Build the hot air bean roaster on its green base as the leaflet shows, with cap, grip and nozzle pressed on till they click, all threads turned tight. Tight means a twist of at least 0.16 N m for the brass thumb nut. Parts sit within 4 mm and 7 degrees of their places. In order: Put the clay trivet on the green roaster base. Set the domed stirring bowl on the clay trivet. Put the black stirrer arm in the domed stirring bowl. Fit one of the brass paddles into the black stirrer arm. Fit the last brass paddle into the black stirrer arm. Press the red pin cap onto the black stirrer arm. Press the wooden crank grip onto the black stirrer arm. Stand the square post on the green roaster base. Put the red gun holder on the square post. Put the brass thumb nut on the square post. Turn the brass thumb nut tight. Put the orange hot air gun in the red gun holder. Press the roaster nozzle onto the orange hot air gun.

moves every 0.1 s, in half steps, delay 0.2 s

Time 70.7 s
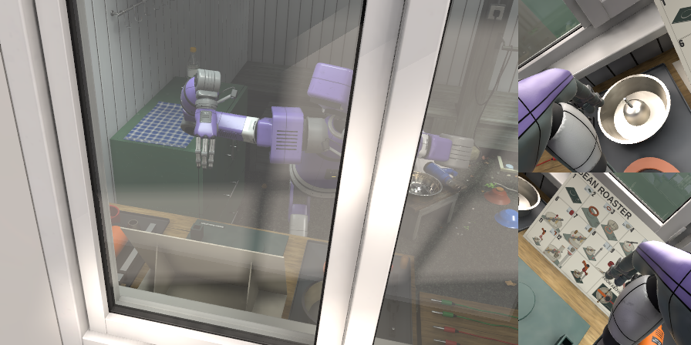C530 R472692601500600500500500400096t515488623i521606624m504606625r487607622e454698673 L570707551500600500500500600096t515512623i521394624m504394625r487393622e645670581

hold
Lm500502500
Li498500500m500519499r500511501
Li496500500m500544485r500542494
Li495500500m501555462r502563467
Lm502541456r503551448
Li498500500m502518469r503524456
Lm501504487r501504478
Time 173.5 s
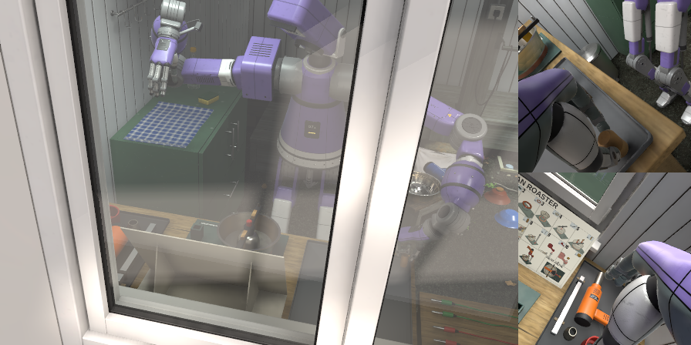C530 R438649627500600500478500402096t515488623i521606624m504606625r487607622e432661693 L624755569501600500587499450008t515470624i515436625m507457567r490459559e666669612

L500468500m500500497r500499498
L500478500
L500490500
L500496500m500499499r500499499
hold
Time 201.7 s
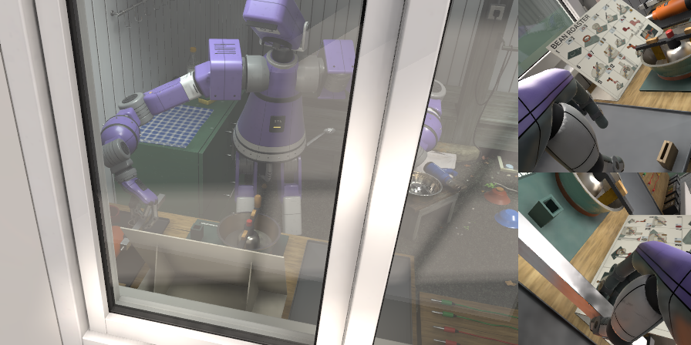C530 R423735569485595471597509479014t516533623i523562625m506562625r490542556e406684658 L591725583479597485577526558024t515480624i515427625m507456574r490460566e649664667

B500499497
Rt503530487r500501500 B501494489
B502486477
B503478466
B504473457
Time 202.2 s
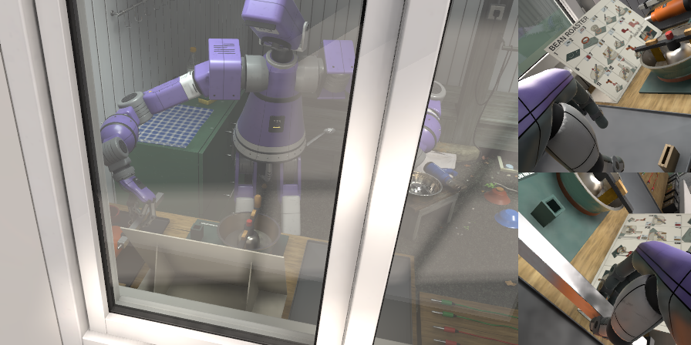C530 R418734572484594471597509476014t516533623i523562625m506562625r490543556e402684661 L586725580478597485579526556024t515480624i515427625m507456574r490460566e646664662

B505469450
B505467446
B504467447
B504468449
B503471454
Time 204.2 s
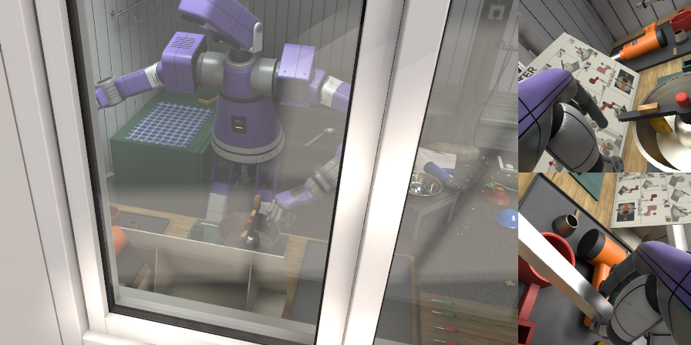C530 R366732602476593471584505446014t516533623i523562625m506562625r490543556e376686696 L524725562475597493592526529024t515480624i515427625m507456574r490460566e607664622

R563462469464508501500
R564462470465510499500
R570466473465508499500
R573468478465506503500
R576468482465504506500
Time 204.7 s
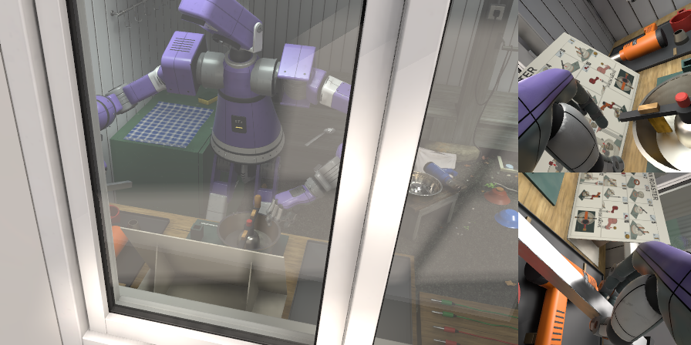C530 R382722594472580446579487441014t516533623i523562625m506562625r490543556e385697704 L524725562475597493592526529024t515480624i515427625m507456574r490460566e607664622

R576470485467500510500
R580472487469496515500
R578476493471492519500
R581478496471492522500
R579482499471492522500t502530487e556538513
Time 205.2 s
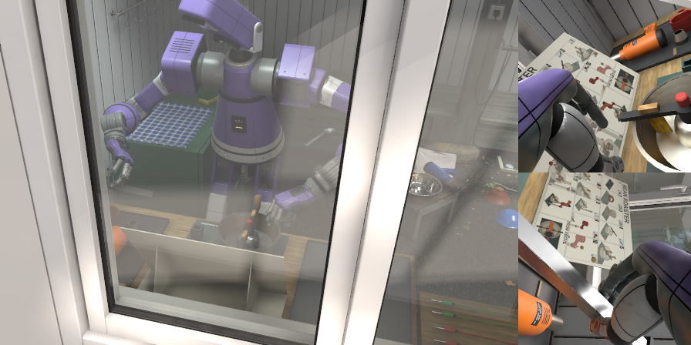C530 R403713589465556425582480447014t516533623i523562625m506562625r490543556e397708708 L524725562475597493592526529024t515480624i515427625m507456574r490460566e607664622

R583482501471492522500e560534515
R581486504473492520500e556524517
R582486505471490522500e552518519
R583490508471490522500e548514522
R582490510471492522500e540510519
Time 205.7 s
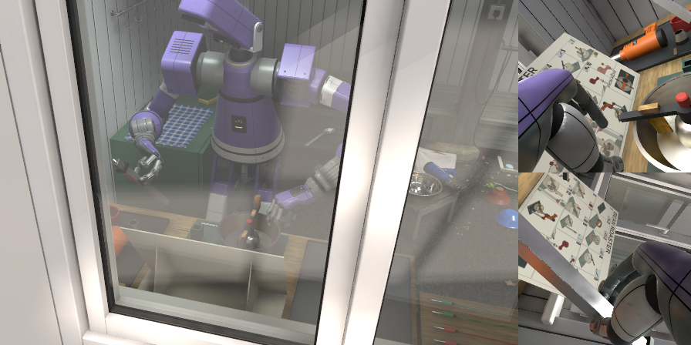C530 R424708589462527411589485457014t515533623i523562625m506562625r490543556e413716712 L524725562475597493592526529024t515480624i515427625m507456574r490460566e607664622

R581494512471492522500e533504519
R580498513471492522500e524500515
R578504512473492520500
R578508512473492520500
R573512512475492520500
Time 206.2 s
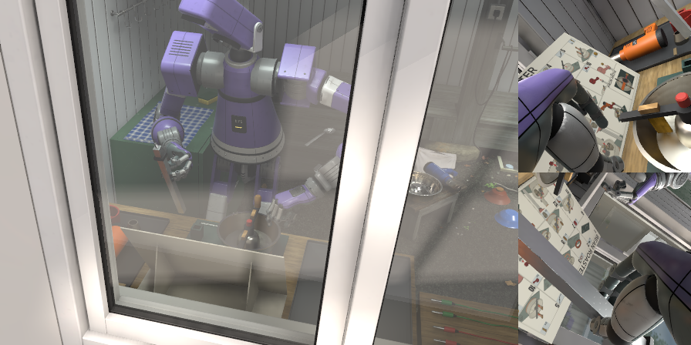C530 R444706592465498406594493466014t515533623i523562625m506562625r490543556e421718716 L524725562475597493592526529024t515480624i515427625m507456574r490460566e607664622

R567518510476492518500
R549516505481494514500
R529512502489496510500
R513508501
R503502499499498502500
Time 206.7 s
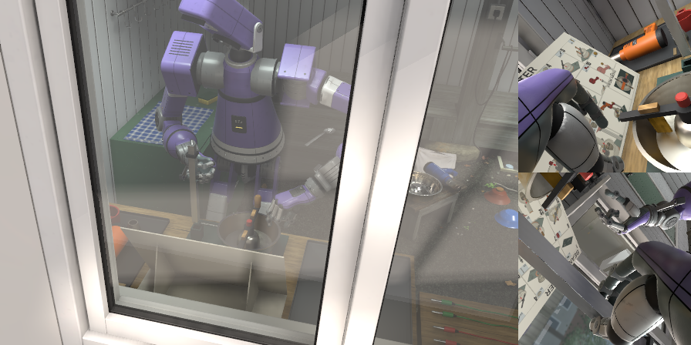C530 R462709594473473408596502471014t515533623i523562625m506562625r490543556e423719714 L524725562475597493592526529024t515480624i515427625m507456574r490460566e607664622

hold
hold
R499504502
R499508502497500501500
R499514502
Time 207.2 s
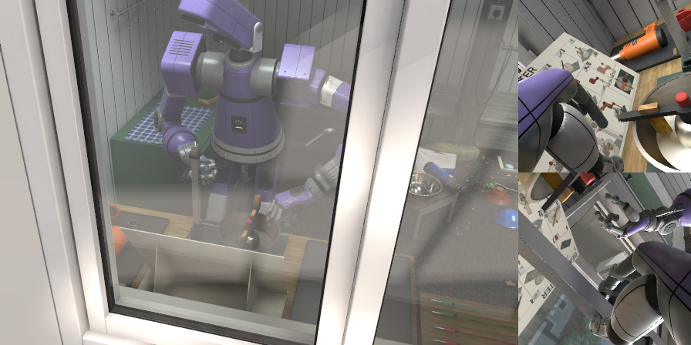C530 R462709594474472408596502472014t515533623i523562625m506562625r490543556e422719714 L524725562475597493592526529024t515480624i515427625m507456574r490460566e607664622

R500516500497498501500
R502516501
R500514500
R500514500
R500516500
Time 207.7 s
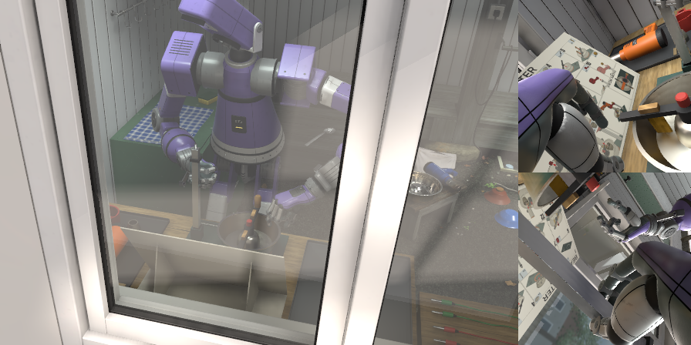C530 R462713594475470408596502473014t515533623i523562625m506562625r490543556e420719713 L524725562475597493592526529024t515480624i515427625m507456574r490460566e607664622

R500522500
R500526500
R500530500
R500530500
R500528500
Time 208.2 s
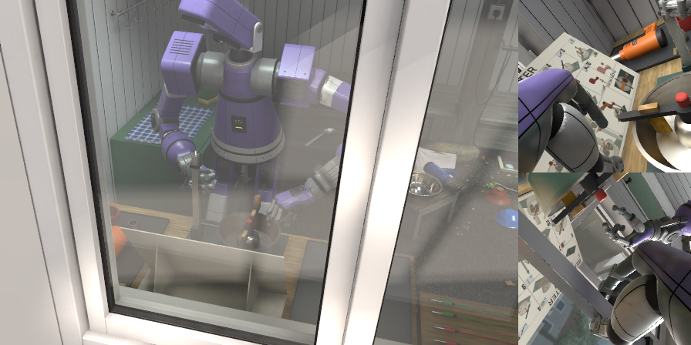C530 R462719594475470408596502473014t515533623i523562625m506562625r490543556e419719712 L524725562475597493592526529024t515480624i515427625m507456574r490460566e607664622

R500522500
R500514500
R500508500
hold
hold
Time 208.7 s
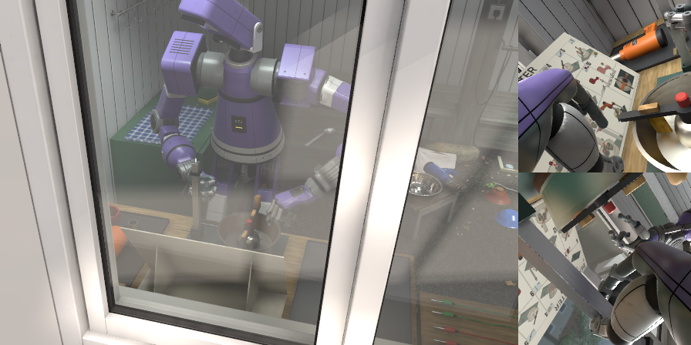C530 R462724594475470408596502473014t515533623i523562625m506562625r490543556e419719711 L524725562475597493592526529024t515480624i515427625m507456574r490460566e607664622

Rt501516495i499491498m499491497
Rt501500500i500499500m500499500
Rt500499500i500501500m500501500
Rt500499500i500502500m501502500
Rt500499499i500502499m500502499
Rt500498500i500503500m500503500
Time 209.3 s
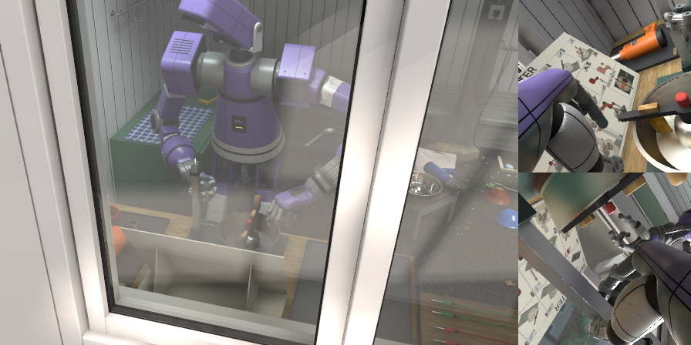C530 R462725594475470408596502473018t515530624i523564625m506564625r490543556e419719711 L524725562475597493592526529024t515480624i515427625m507456574r490460566e607664622

Rt500491500i500508500m500508500r500498504
Rt500490500i500509500m500509500r500499505
Rt500492500m500507500r500499506
Rr500499506
hold
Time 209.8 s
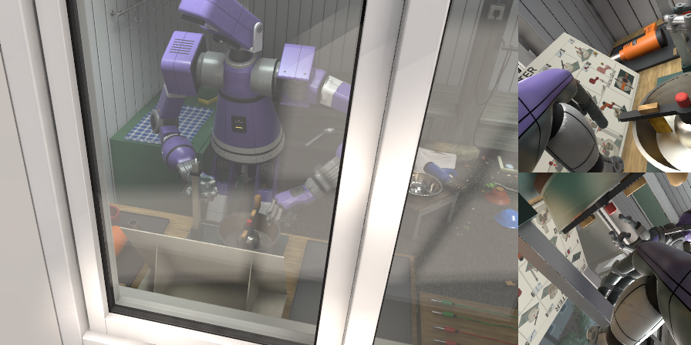C530 R462725594475470408596502473037t515521624i523573625m506573625r490542561e419719711 L524725562475597493592526529024t515480624i515427625m507456574r490460566e607664622

Rr500499503
R502500501
R502502504r500500501
R505504515
R508508524
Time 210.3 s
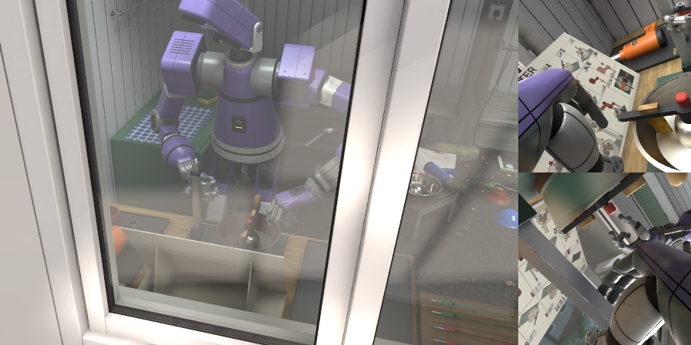C530 R462725595475470408596502473039t515519624i523574625m506574625r490540565e419719711 L524725562475597493592526529024t515480624i515427625m507456574r490460566e607664622

R512510534e500490522
R513510539e501488524
R510510535e504488524
R509508527e505490518
R506506516e503494509
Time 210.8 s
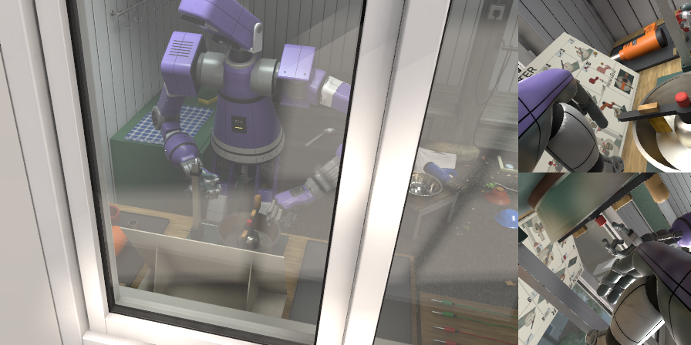C530 R465727603475470408596502473039t515519624i523574625m506574625r490540566e420716718 L524725562475597493592526529024t515480624i515427625m507456574r490460566e607664622

Re501498503
hold
hold
hold
R498500503503502495500t500493500i501507500m500507500
R495502508508502491500t500488500i501512500m500513500
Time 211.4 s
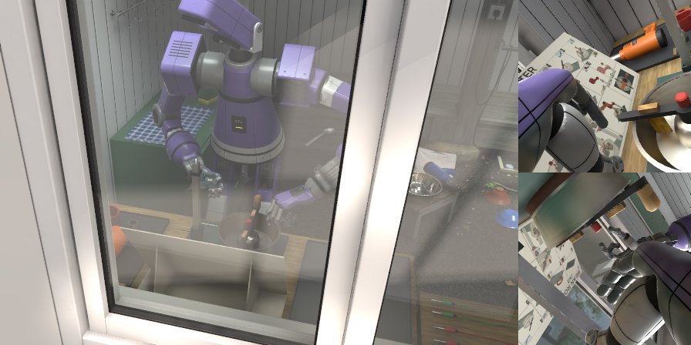C530 R466728605475470408596502473039t515519624i523574625m506574625r490540566e420716719 L524725562475597493592526529024t515480624i515427625m507456574r490460566e607664622

R489504517515502484500t500483500i500516500m500517500
R482508524521504478500t500482501i500516501m500517500
R478506524525504476500t501483500i500514501m500517500
R473506520526504474500t501488500i500512500
R469506515526504474500
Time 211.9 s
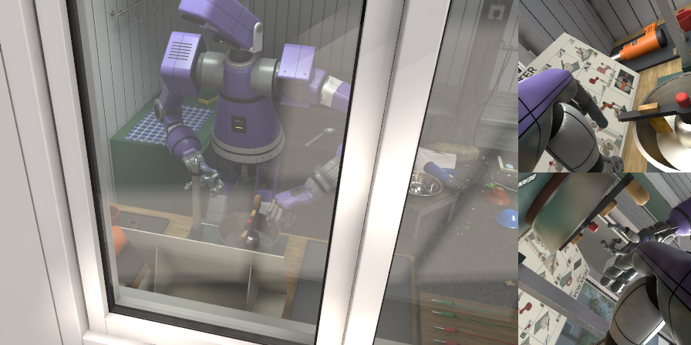C530 R463730609470486406595493470080t515499625i524594626m506594625r490540566e421713724 L524725562475597493592526529024t515480624i515427625m507456574r490460566e607664622

R465506513529506474500t500498500
R465504510529506474500
R466504509526506474500
R464504508526504474500
R461502506527504472500
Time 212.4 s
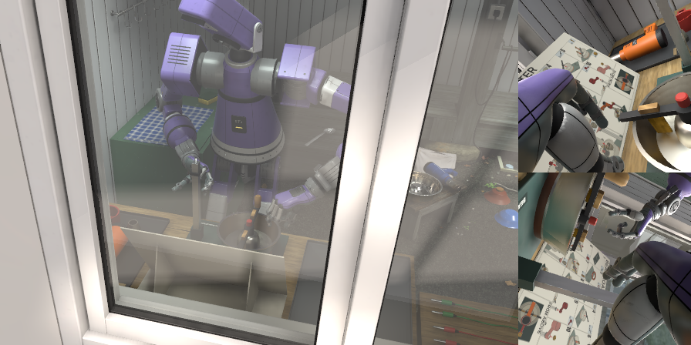C530 R453732613466521408590477462096t515490624i524603625m506603625r490540566e421704733 L524725562475597493592526529024t515480624i515427625m507456574r490460566e607664622

R460502503527506472500
R461502501526506474500
R461502501526506474500
R460502500527506472500e513504501
R461504498526504474500e510510495
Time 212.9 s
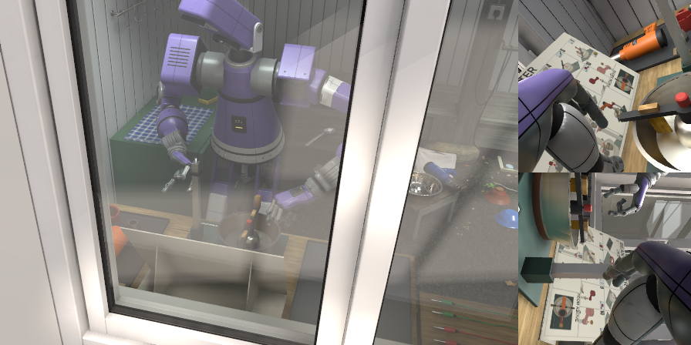C530 R442734614472552419581467451096t515491624i524603625m506603625r490540566e421701736 L524725562475597493592526529024t515480624i515427625m507456574r490460566e607664622

R461502498526504474500e500512488
R459502497529506474500e491514485
R457504496529506474500e476512478
R457504496528502475500e460506474
R454506497526498479500
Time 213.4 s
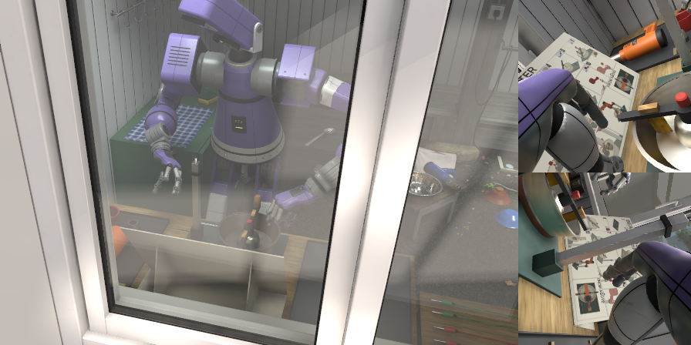C530 R432736615485576436569462439096t515491624i524603625m506603625r490540566e419704732 L524725562475597492592526529024t515480624i515427625m507456574r490460566e607664622

R453506496521490485500
R452508497516482494500
R454506497509474501500
R457506496503466507500e436470466
R457506496500464512500e452482464
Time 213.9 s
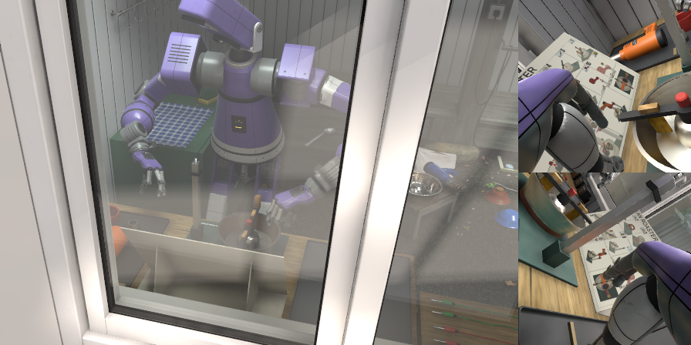C530 R421738615500587450573466441096t515491624i524603625m506603625r490540566e399698724 L524725562475597493592526529024t515480624i515427625m507456574r490460566e607664622

R461506498500464512500
R461506498500462512500
R460504496500462512500
R460506496500464512500
R460508496500464512500
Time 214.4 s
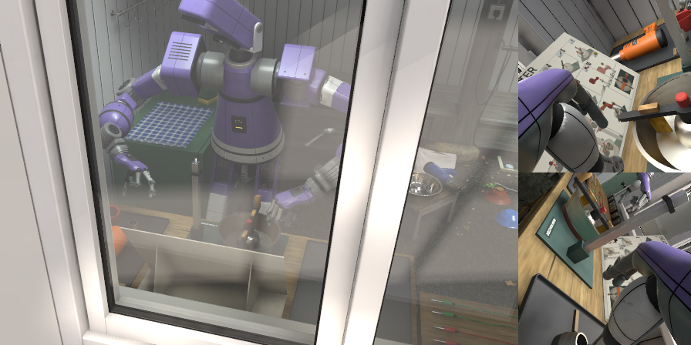C530 R410740614509587451592474470096t515491624i524603625m506603625r490540566e388694714 L524725562475597492592526529024t515480624i515427625m507456574r490460566e607664622

R462508497500464512500
R462506497500464512500
R462506497500464512500
R460508496501462513500
R460508496501464513500
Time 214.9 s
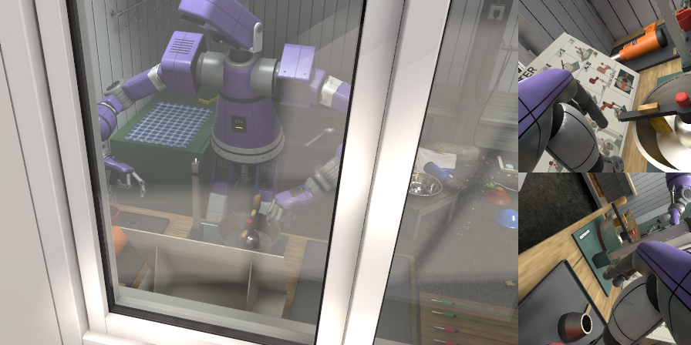C530 R400741613516587454599484503096t515491624i524603625m506603625r490540566e380691702 L524725562475597493592526529024t515480624i515427625m507456574r490460566e607664622

R460508496500464512500
R463508495500464512500
R463508495500464512500
R464510496500466512500
R469510497500468512500
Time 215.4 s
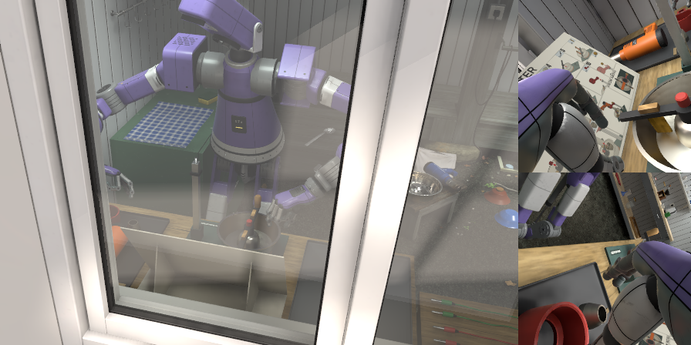C530 R389744612521589460593494537096t515491624i524603625m506603625r490540566e376690688 L524725562475597493592526529024t515480624i515427625m507456574r490460566e607664622

R475508498501476510500
R484506499501484506500
hold
R498500499
hold
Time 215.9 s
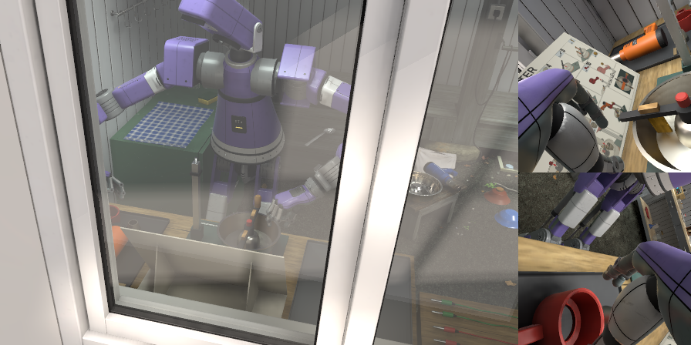C530 R384745612523590464584500554096t515491624i524603625m506603625r490540566e376690680 L524725562475597493592526529024t515480624i515427625m507456574r490460566e607664622

hold
R501510498
R502522497
R504536493
R507544490499498502500
R507546490
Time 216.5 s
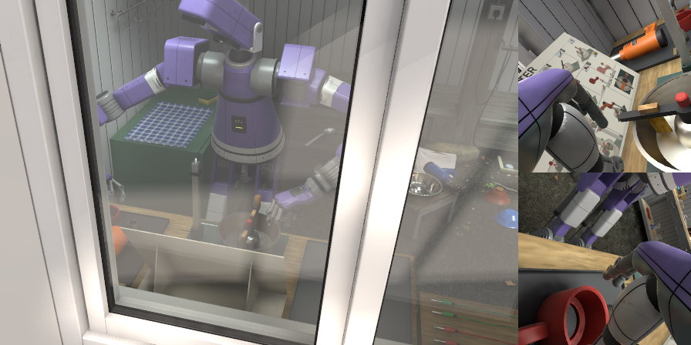C530 R384748611523591464584500554096t515491624i524603625m506603625r490540566e377692679 L524725562475597493592526529024t515480624i515427625m507456574r490460566e607664622

R505542492
R503528495
R501516498
hold
hold
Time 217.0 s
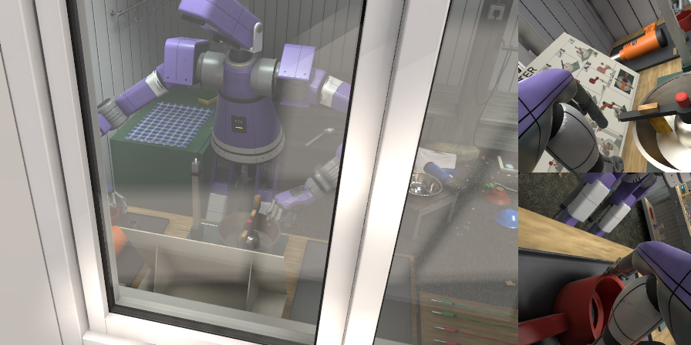C530 R386758609523591464584501555096t515491624i524603625m506603625r490540566e380697676 L524725562475597493592526529024t515480624i515427625m507456574r490460566e607664622

Rt500504500i500497500m500497500
Rt500506500i500495500m500495500
Rt500506500i500495500m500495500
Rt500505500i500495500m500495500
Rt500506500i500495500m500495500
Rt500506500i500495500m500495500
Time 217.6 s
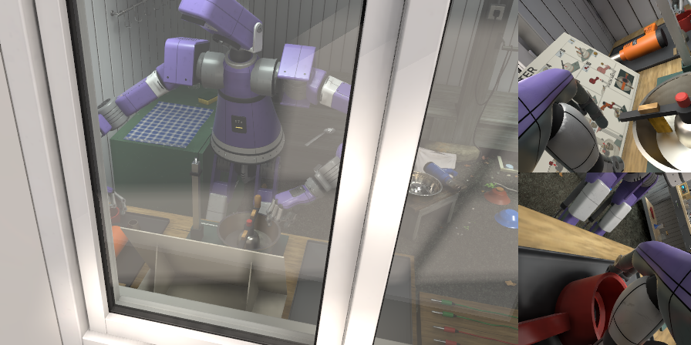C530 R386759609523591464584501555086t515497624i524598625m506598625r490540566e380697675 L524725562475597493592526529024t515480624i515427625m507456574r490460566e607664622

Rt500501500i500499500m500495500
Rt500503500i500499500m500499500
Rt500514501i500493501m500495500r500500499
R500500500t501526500i499488501m500490500r500500497
Rt501533498i499484501m500485499
R500496500r500500497
R500488500t502532497i499483500m500485498r500500497
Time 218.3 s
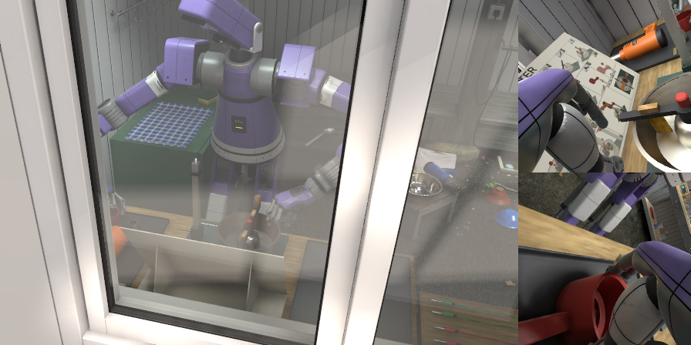C530 R385759609523591464584501555077t515502624i524594625m506593625r490541563e380697675 L524725562475597493592526529024t515480624i515427625m507456574r490460566e607664622

R500472500
R500458500r500500497
R500446500
R500444500m500485499r500501497
R500456500
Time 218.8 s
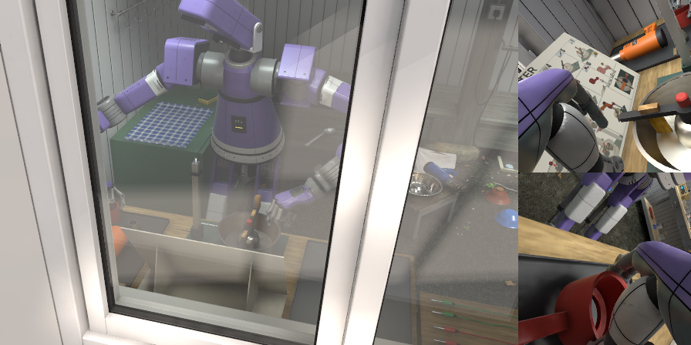C530 R386751609523591464584501555076t516502624i524594625m506593625r490541559e378694677 L524725562475597493592526529024t515480624i515427625m507456574r490460566e607664622

R500472500
R500486500r500501499
R500494500
hold
hold
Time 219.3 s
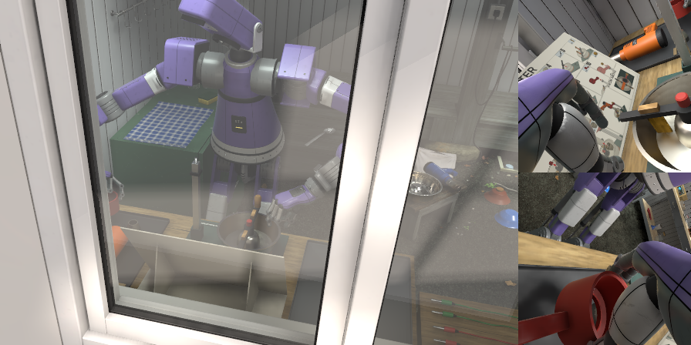C530 R386744609523591464584501555076t516502624i524594625m506593625r490542557e377691678 L524725562475597493592526529024t515480624i515427625m507456574r490460566e607664622

R503484499
R506464499
R514436497e484472506
R522414495502502501500e482464505
R528400494
R533394493
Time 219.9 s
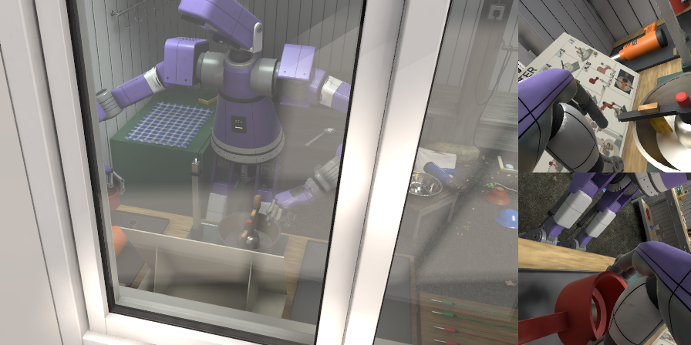C530 R388734609522591464584501554076t516502624i524594625m506593625r490542557e374686679 L524725562475597493592526529024t515480624i515427625m507456574r490460566e607664622

R540398493e485464490
R547398490e484458485
R554402490503500499500e490470475
R561406487e498488463
R567412484e504498450
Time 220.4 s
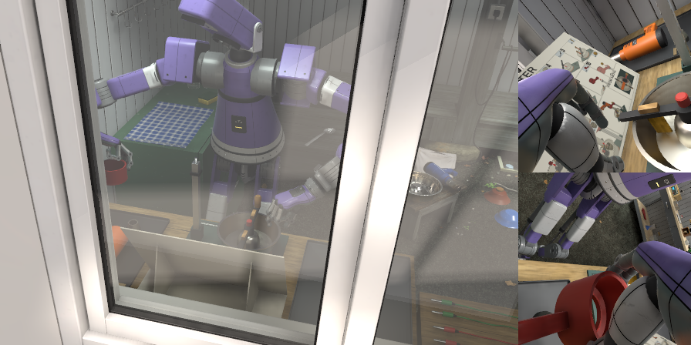C530 R397710607521591465584501554076t516502624i524594625m506593625r490542557e371678678 L524725562475597493592526529024t515480624i515427625m507456574r490460566e607664622

R573418483500500500500e501490446
R579422482e504482438
R583428482500500500500e511488431
R588436481t500531498r500501499e519496422
R594446480e528498416
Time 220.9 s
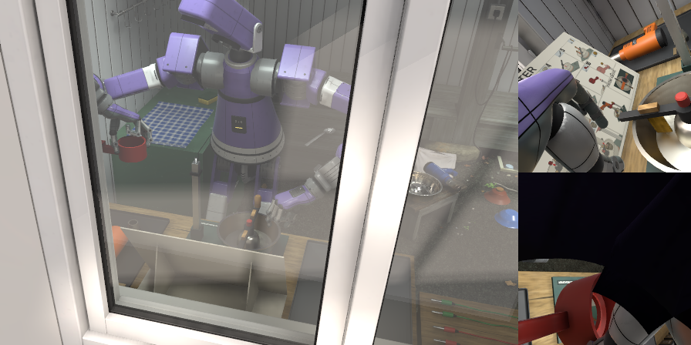C530 R415687603521592466584501554076t516502624i524594625m506593625r490542557e371675665 L524725562476597493592526529024t515480624i515427625m507456574r490460566e607665622

R600452479e535494413
R600458479500500500500
R602470478
R604478479503500499500
R608486477
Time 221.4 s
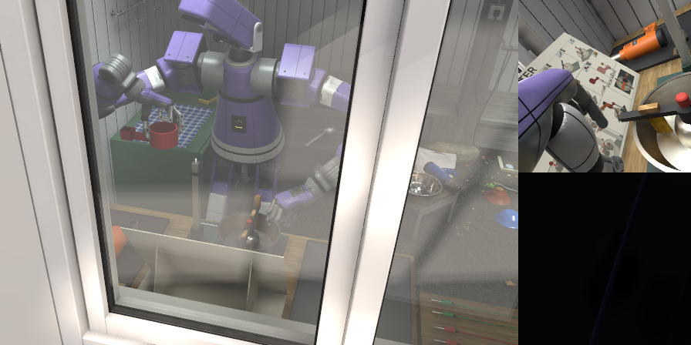C530 R443672597520592466584501554076t515502625i524594625m506593625r490543556e381673638 L524725562475597493592526529024t515480624i515427625m507456574r490460566e607664622

R608494477500502500500
R608506477
R605518477
R597532479
R584540480500500500500
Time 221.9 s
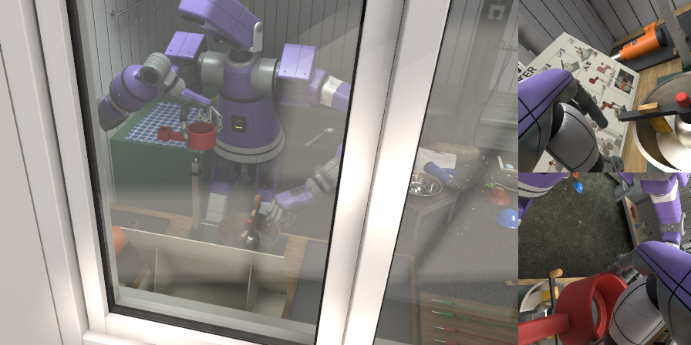C530 R472671591519593467585501553076t515502625i524594625m506593625r490543556e398671619 L524725562475597493592526529024t515480624i515427625m507456574r490460566e607664622

R562538485
R534528491
R514516497
hold
hold
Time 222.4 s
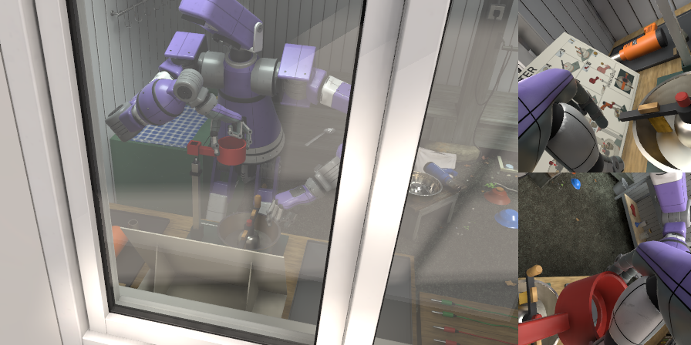C530 R489679587519593468585501553076t515502625i524594625m506593625r490543556e408675614 L524725562475597493592526529024t515480624i515427625m507456574r490460566e607664622

hold
R501502498t502531497i498483501
R501506498
R500514500
R497520501
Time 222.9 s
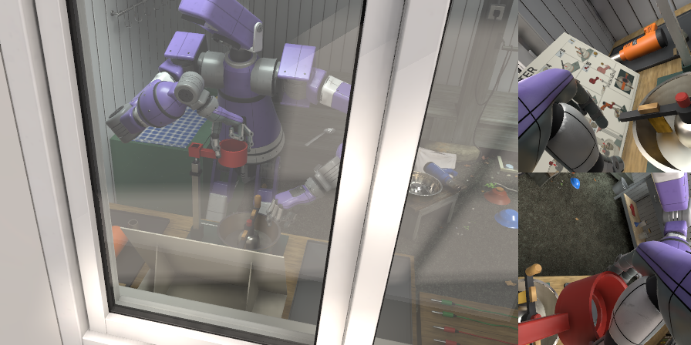C530 R489680587519593467585501553076t515502624i524594625m506593625r490543556e408676614 L524725562475597493592526529024t515480624i515427625m507456574r490460566e607664622

R498522499502502501500
R500520500
R500518500
R500514500
R500512500
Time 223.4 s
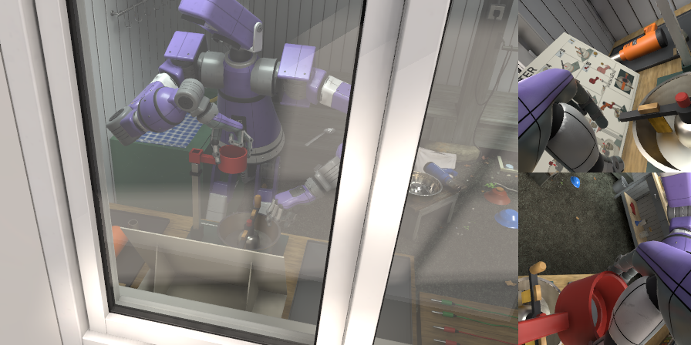C530 R489686587519593468585501552076t516502624i524594625m506593625r490543556e407679616 L524725562475597493592526529024t515480624i515427625m507456574r490460566e607664622

R500510500
R500506500
R500502500
hold
R500500500
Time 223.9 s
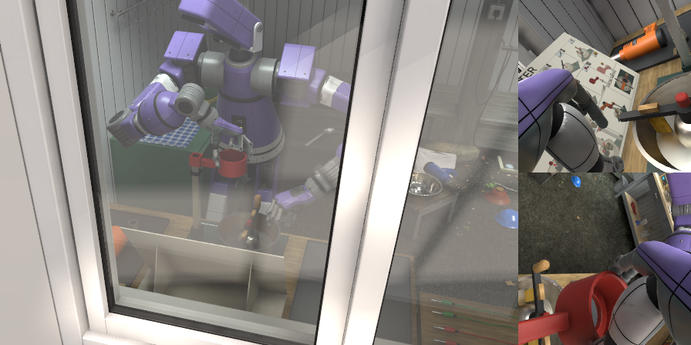C530 R489688587519593468585501552076t516502624i524594625m506593625r490543556e407680617 L524725562475597493592526529024t515480624i515427625m507456574r490460566e607664622

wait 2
R500502500
R502508501
R504514500e496502502
R504516500
R503518499
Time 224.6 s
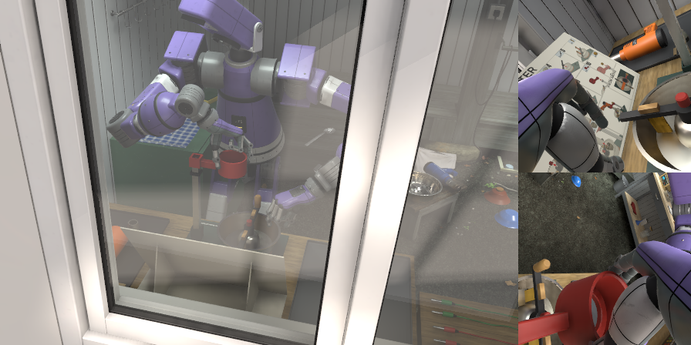C530 R489690587519593468585501552076t516502624i524594625m506593625r490543556e406681617 L524725562475597493592526529024t515480624i515427625m507456574r490460566e607664622

R503516499
R500512500
R500506500
R500504500
hold
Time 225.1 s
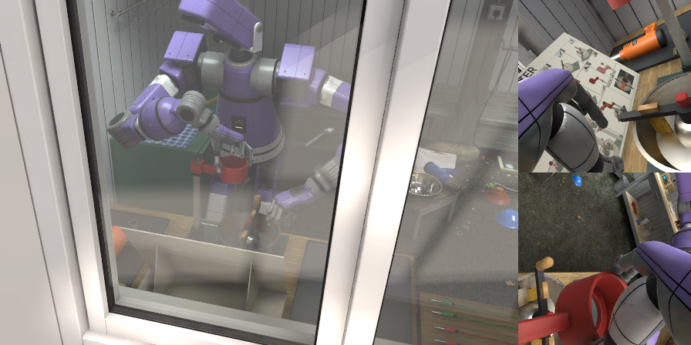C530 R490694587519593468585501552076t516502624i524594625m506593625r490543556e406683618 L524725562475597493592526529024t515480624i515427625m507456574r490460566e607664622

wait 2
Rt500516500i499491501m500492500
Rt499500500i500499500m500499500
Rt500499500i500501500m500501500
Rt500499500i500502500m500502500
Rt500499500i500503500m500502500
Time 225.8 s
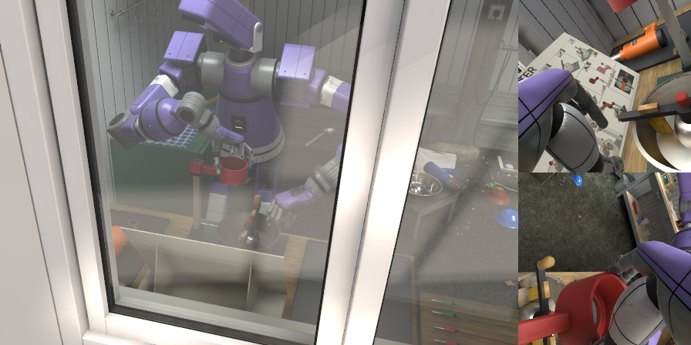C530 R490694586518593468585501552080t515500624i524595625m506594625r490543556e406683618 L524725562475597493592526529024t515480624i515427625m507456574r490460566e607664622

Rt500498500i500503500m500503500
Rt500491500i500504501m500508500r500498504
Rt500490499i500505500m500511500r500497506
Rt500493499i500505499m500507500r500498507
Ri500503499m500501500r500499506
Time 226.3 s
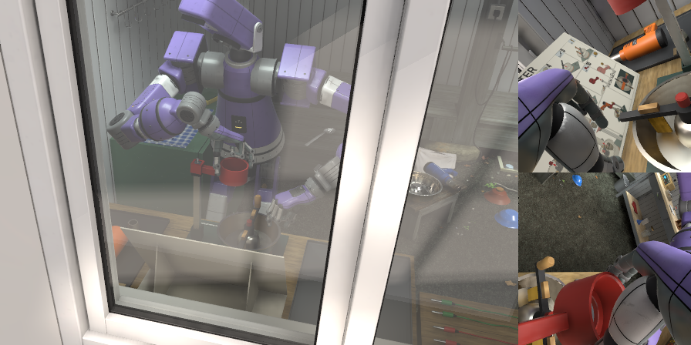C530 R490694587518593468585501552096t515491624i524602625m506603626r490541559e406683618 L524725562475597493592526529024t515480624i515427625m507456574r490460566e607664622

Rr500500504
Ri500503499
R500498500r500500501
R500494500r500500501
R500484500
R500470500i500499500
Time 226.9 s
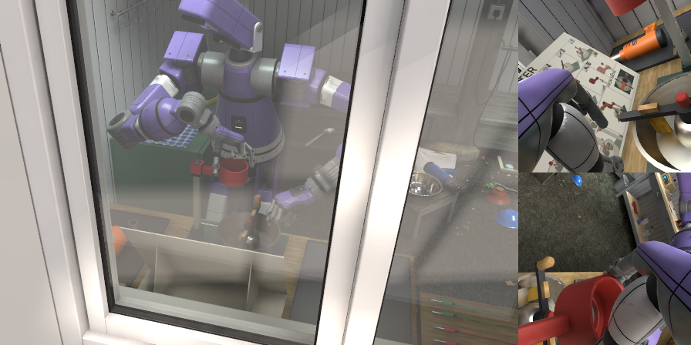C530 R490694587518593468585501552096t515489623i524604625m506605626r490540565e406683618 L524725562475597493592526529024t515480624i515427625m507456574r490460566e607664622

R500456500i500499500
R500450500i500501500
R500454500
R500466500
R500482500
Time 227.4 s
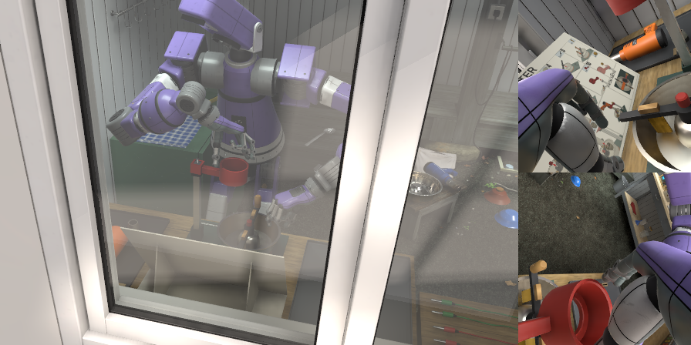C530 R490685587518593468585501552096t515489623i523600626m506605626r490540566e407678615 L524725562475597493592526529024t515480624i515427625m507456574r490460566e607664622

hold
hold
hold
R489494498501504498500t500509501i500496500m500495500
R475488498501512498500t500515501i500490500m500489500
